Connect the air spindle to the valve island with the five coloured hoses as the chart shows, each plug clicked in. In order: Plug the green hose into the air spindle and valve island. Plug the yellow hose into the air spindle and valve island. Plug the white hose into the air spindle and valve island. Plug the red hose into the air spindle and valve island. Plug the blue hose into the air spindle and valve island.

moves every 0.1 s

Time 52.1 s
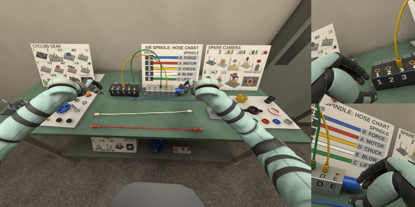C548 R538593357469589533537479591024t513521605i518557606m503558605e597592279 L424593356530590533535522409023t513478604i518442605m504442605e377578262

R517505486491490480500 L485504480491507519500
R515511487491491480500 L487509482491508519500
R513515489492491480500 L488514485491508519500
R510519492492491481500 L490518487491507519500
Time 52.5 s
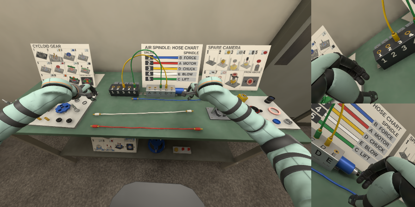C548 R546599351494598519517483597024t513521605i518557606m503558605e602587279 L417598348505598518518517403023t513478604i518442605m504442605e373570259

R508521494491491481500 L494521489490507519500
R506522495491491481500 L496523492491507518500
R504520496493492484500 L497522494493506515500
R503518496495494488500 L498519495495504512500
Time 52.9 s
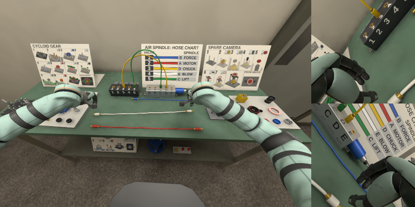C548 R549609348520598507500493600024t513521605i518557606m503558605e600586281 L414609344480598506504508400023t513478604i518442605m504442605e374571262

R502516497497497494500 L498516496497502507500
R502514498 L499514497
R501508498500500500500 L500508498
hold
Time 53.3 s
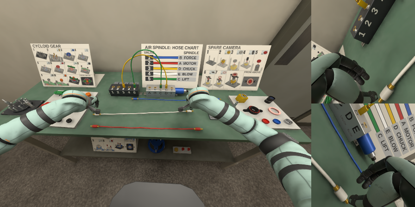C548 R550615348526596505497495600024t513521605i518557606m503558605e600587280 L413615343474596504502505400023t513478604i518442605m504442605e375574262

hold
hold
R500506499t500498500i500502500m501501500 L501506498t499502500i500499500m500499500
R500514500501500500500 L500514497500499500500
